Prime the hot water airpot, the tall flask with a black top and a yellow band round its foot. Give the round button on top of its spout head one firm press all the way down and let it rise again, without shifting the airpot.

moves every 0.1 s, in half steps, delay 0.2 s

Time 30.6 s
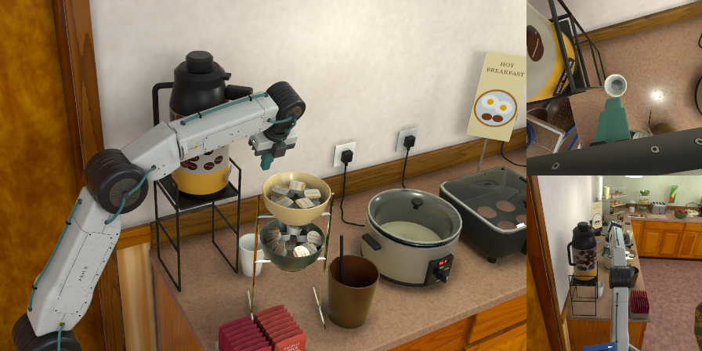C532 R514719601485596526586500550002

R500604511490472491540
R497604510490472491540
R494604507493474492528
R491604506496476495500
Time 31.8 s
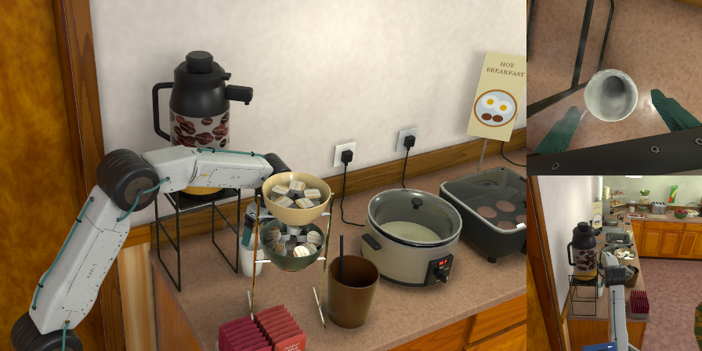C532 R510774605484598511555500583099

hold
hold
R497506499503500501500
R496518500503498503497
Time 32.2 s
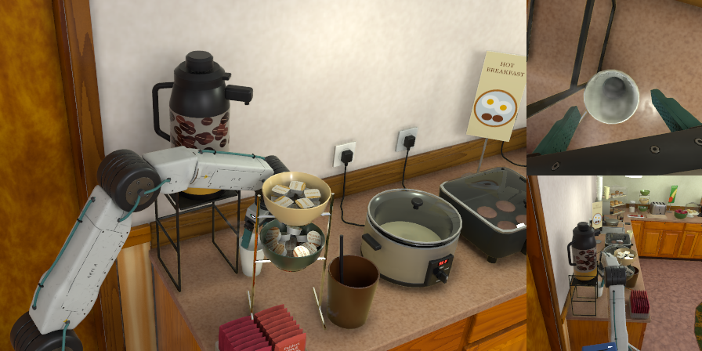C532 R510775605483598511555500583099

R496530500502498506500
R494540500503498507500
R491544499504498505500
R490542502504498505497
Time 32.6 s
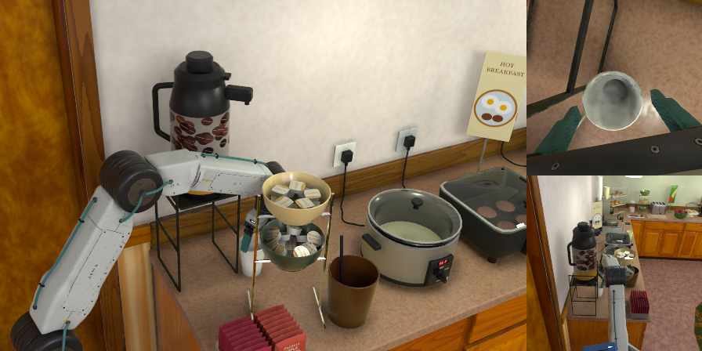C532 R508781604479597513554500584096

R493532503
R494524502501500502497
hold
hold
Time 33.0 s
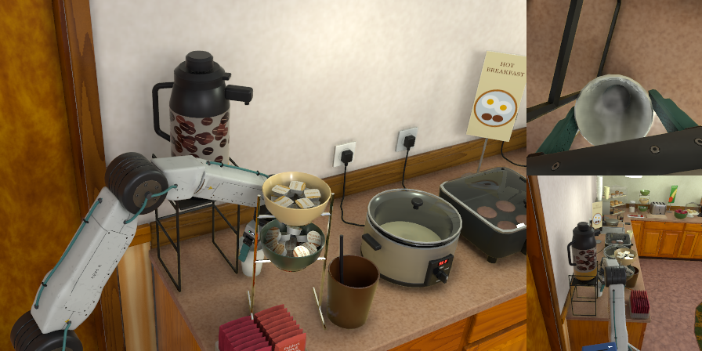C532 R507789605477596515553500585090

R500498500500500500497
hold
R500500500500500500497
hold
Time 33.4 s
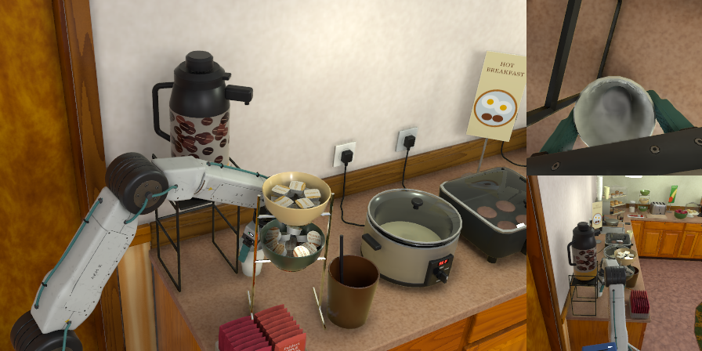C532 R507789605476596515553500585087

R500500500500500500497
hold
R500500500500500500497
hold
